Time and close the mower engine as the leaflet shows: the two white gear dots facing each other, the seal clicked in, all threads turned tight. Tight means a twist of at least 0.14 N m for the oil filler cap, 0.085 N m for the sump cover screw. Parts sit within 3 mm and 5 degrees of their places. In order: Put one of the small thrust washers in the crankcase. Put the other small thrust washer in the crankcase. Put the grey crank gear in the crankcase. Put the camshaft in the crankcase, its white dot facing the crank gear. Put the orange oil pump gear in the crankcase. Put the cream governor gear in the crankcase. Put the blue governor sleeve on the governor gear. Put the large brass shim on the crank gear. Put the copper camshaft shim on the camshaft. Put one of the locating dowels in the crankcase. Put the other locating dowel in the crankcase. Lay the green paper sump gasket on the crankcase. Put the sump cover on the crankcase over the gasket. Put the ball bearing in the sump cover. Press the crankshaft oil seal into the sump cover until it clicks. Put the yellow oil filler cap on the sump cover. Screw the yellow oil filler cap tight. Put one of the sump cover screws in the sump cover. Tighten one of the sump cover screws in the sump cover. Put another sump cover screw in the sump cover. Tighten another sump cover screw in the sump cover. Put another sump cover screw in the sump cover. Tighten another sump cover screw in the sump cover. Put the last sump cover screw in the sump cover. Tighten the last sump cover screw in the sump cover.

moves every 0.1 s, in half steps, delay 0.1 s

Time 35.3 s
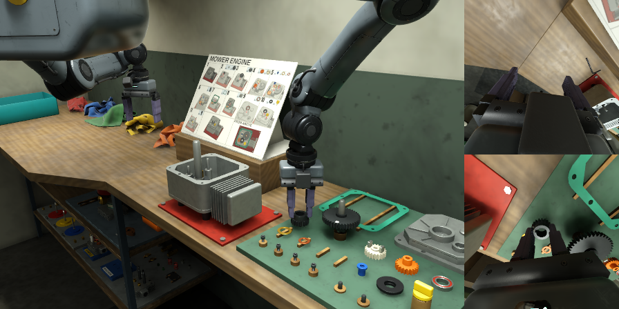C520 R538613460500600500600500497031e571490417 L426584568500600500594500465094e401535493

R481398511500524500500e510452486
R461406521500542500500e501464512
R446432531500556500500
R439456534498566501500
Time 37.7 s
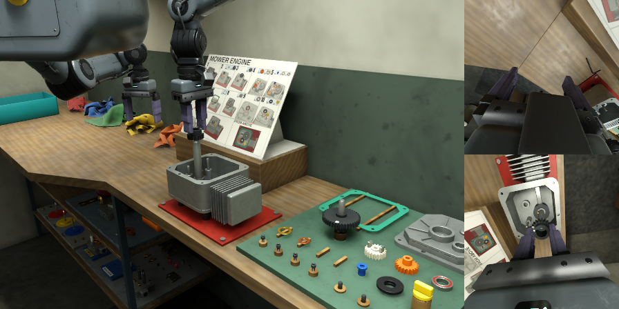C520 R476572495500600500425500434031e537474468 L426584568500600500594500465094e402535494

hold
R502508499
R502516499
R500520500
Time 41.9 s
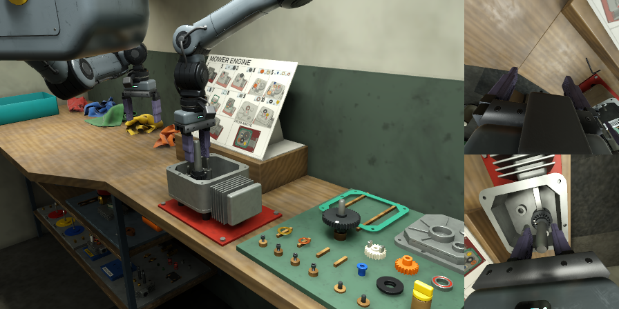C520 R476586495500600500424500435039e536480469 L426584568500600500594500465094e402535494

R539430479500500500487
R562468463498498501500
R584502453
R596524445499498498500e573502429
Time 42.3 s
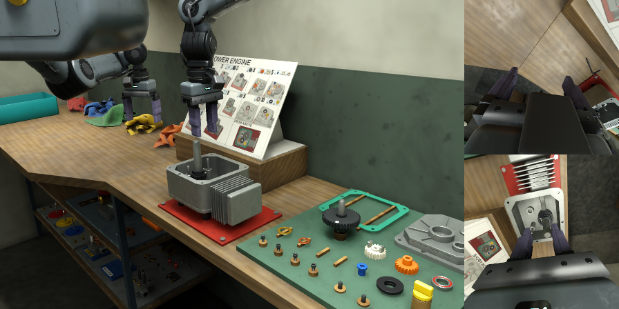C520 R486574489499600500425500434039e549475459 L426584568500600500594500465094e402535494

R599532443499496498500e572502420
R597532444e569506413
R597532444500498500500e560510407
R597532444e557506402
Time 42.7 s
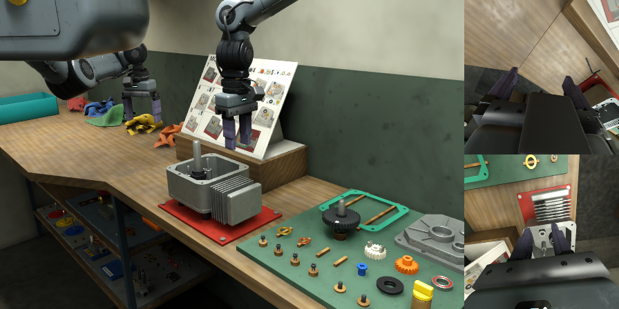C520 R508581477500600500426500433032e564476440 L426584568500600500594500465094e402535494

R597532444500498500500
R597532444
R597532444500498500500e534520386
R597530444500496500500
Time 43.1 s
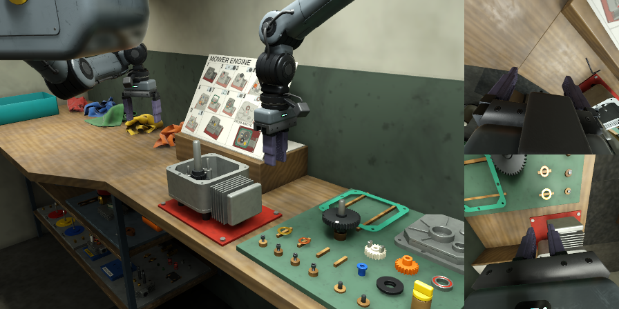C520 R529588465499600500427499432026e573479416 L426584568500600500594500465094e402534494

R597530444
R594530446502498499500
R586528452
R566520463
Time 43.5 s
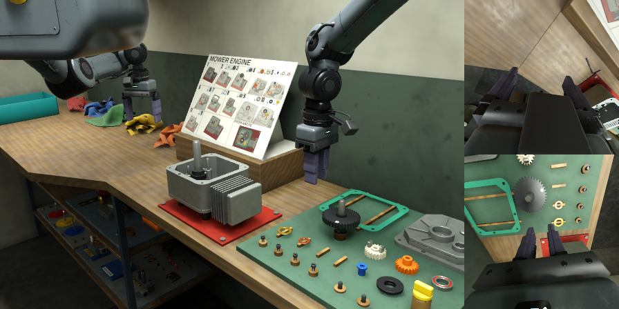C520 R550594452500600500428500430026e575480397 L426584568500600500594500465094e401534494

R547514473500498500500
R525508488
R508502497
hold
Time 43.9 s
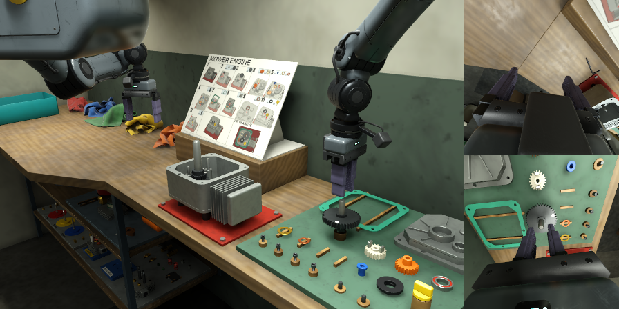C520 R559597447499600500429500429026e575481392 L426584568500600500594500465094e401534494

hold
hold
R498516501499492498500
R498532501499484498500
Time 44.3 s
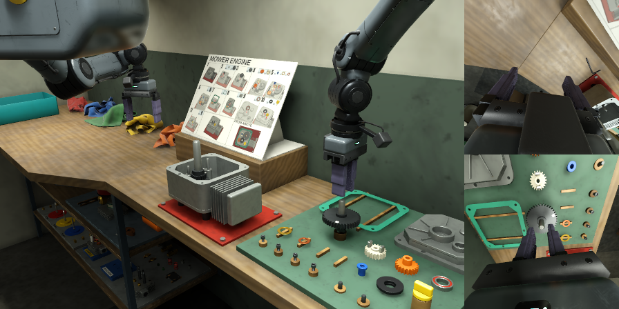C520 R559598448500600500431500428026e575481393 L426584568500600500594500465094e401534494

R498538501500486500500
R500536500
R501528497
R502516499
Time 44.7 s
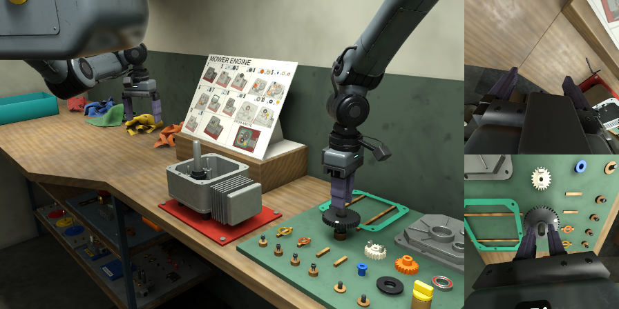C520 R559606448500600500435500424026e575484397 L426584568500600500594500465094e401534494

R500506500
hold
hold
R500500500500500500474
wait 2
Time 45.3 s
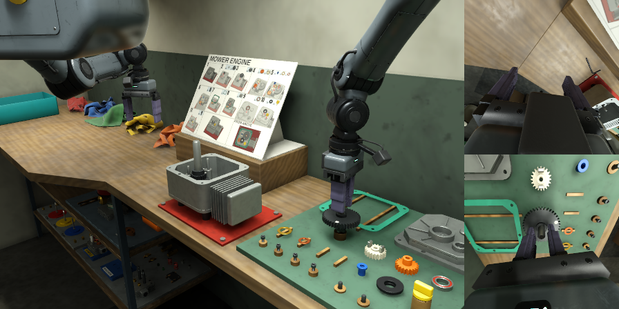C520 R559607448500600500435500424026e575484398 L426584568500600500594500465094e401534494

hold
hold
hold
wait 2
R500480500
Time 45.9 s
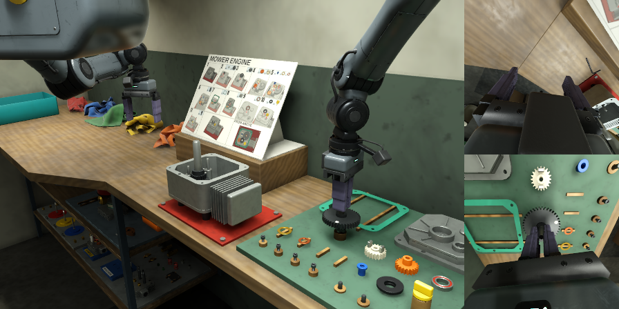C520 R559607448500600500435500424013e575484398 L426584568500600500594500465094e401534494

R500460500
R501442502
R496430505500502500500
R474428522502510499500
